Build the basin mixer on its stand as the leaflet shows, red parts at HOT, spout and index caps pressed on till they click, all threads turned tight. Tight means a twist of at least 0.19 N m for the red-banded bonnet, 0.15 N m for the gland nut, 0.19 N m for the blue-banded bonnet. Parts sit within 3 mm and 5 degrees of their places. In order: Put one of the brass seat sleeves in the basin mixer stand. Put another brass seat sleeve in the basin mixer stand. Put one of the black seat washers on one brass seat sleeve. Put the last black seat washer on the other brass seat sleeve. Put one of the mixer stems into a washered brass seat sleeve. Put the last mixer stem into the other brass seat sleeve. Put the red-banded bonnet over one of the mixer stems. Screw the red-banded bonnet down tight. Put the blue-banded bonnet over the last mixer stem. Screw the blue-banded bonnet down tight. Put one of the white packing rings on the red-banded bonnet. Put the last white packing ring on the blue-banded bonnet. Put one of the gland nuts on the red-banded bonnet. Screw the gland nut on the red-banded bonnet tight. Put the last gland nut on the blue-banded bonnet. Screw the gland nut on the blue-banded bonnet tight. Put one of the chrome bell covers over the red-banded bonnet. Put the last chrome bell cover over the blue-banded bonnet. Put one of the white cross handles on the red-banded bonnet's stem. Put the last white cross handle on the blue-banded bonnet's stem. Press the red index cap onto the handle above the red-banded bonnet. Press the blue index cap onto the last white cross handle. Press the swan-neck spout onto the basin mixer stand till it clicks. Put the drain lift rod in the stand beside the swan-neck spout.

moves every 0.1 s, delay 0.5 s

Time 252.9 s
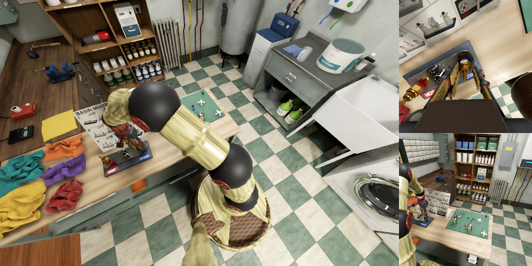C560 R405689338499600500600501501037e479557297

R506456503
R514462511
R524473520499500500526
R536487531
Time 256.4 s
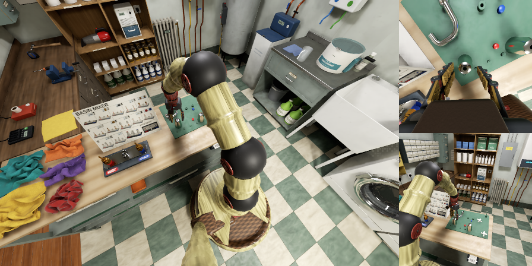C560 R462691389500600500600500501063e504556320

R501498499
R501498499500500500477
hold
hold
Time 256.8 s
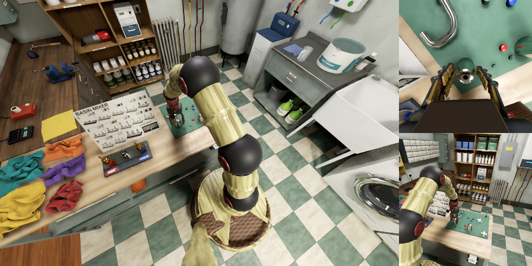C560 R462702389500600500600500501063e502560324

hold
hold
hold
hold
hold
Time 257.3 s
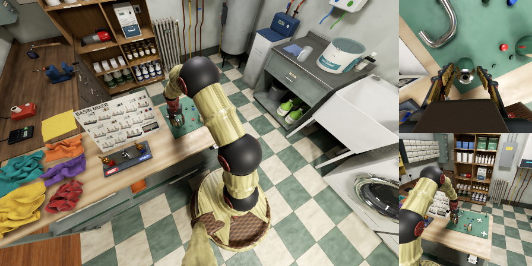C560 R462702389500600500600500501063e502561324

hold
hold
hold
hold
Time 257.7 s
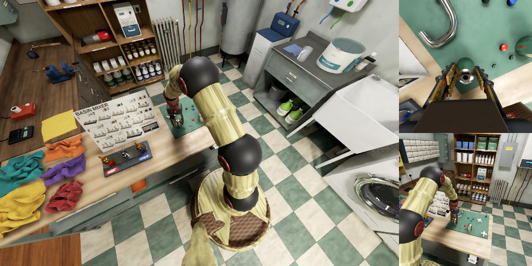C560 R462702389500600500600500501049e502561324

R496488496
R489476491
R475466482
R464462472
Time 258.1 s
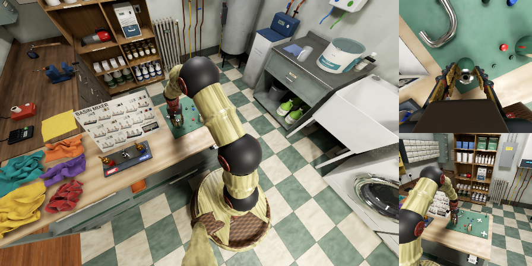C560 R462702389500600500600500501049e502561324

R456463467
R453466466
R452470465
R452472465
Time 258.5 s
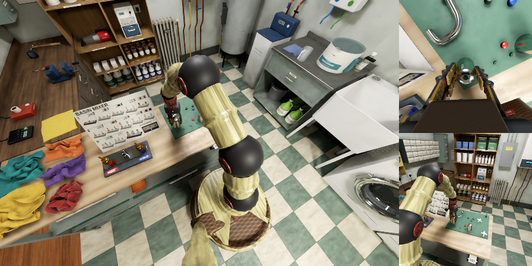C560 R456694385500600500600500501049e501556318

R452473464
R451474463
R450475463
R450477463500500501500
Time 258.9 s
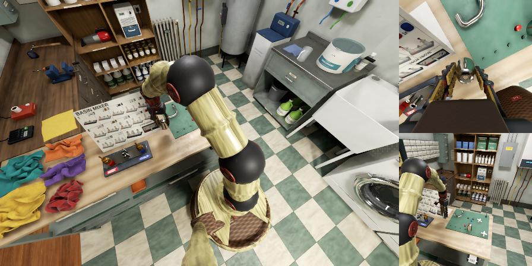C560 R439681373500600501600500501049e498552311

R450479463
R450480462
R449483462
R449485462
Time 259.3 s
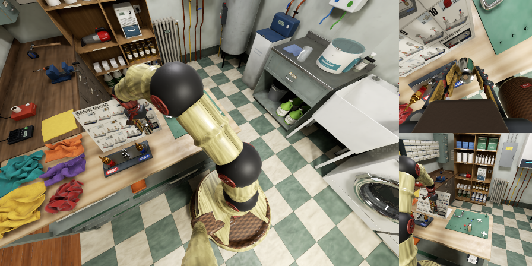C560 R414669355500600500600500501049e489550300

R448487462
R449490462
R451497463
R456503466
